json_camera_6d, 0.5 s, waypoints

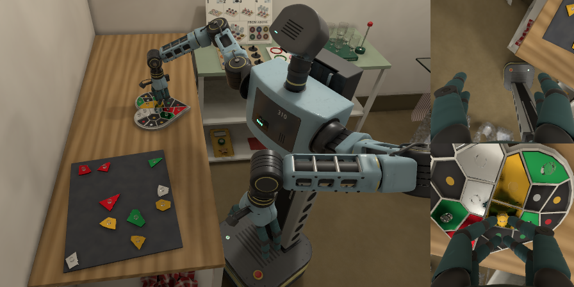R -258 -213 1569, 2 69 72, -51 -61 60, 15, tips 19 -15 131, 19 16 130, -19 8 129, -19 -9 128. L 94 213 804, -4 71 70, -58 -58 57, 112, tips 19 66 131, 19 -66 131, -19 -66 131, -19 66 131. Base. Camera 995, 4 -72 -70
{"right": {"position": [-0.258, -0.213, 1.569], "rotation": [-0.859, 0.385, -0.339, -0.512, -0.613, 0.602], "gripper": 0.015, "thumb": [0.019, -0.015, 0.131], "index": [0.019, 0.016, 0.130], "middle": [-0.019, 0.008, 0.129], "ring": [-0.019, -0.009, 0.128]}, "left": {"position": [0.094, 0.213, 0.804], "rotation": [-0.810, 0.388, -0.439, -0.585, -0.582, 0.565], "gripper": 0.112, "thumb": [0.019, 0.066, 0.131], "index": [0.019, -0.066, 0.131], "middle": [-0.019, -0.066, 0.131], "ring": [-0.019, 0.066, 0.131]}, "base": [0.000, 0.000, 0.000]}

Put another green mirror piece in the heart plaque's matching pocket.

{"right": {"position": [-0.257, -0.209, 1.525], "rotation": [-0.859, 0.384, -0.338, -0.511, -0.613, 0.602], "gripper": 0.040, "thumb": [0.019, -0.028, 0.131], "index": [0.019, 0.028, 0.131], "middle": [-0.019, 0.027, 0.131], "ring": [-0.019, -0.028, 0.131]}, "left": {"position": [0.095, 0.213, 0.804], "rotation": [-0.810, 0.387, -0.440, -0.585, -0.583, 0.564], "gripper": 0.112, "thumb": [0.019, 0.066, 0.131], "index": [0.019, -0.066, 0.131], "middle": [-0.019, -0.066, 0.131], "ring": [-0.019, 0.066, 0.131]}, "base": [0.000, 0.000, 0.000]}
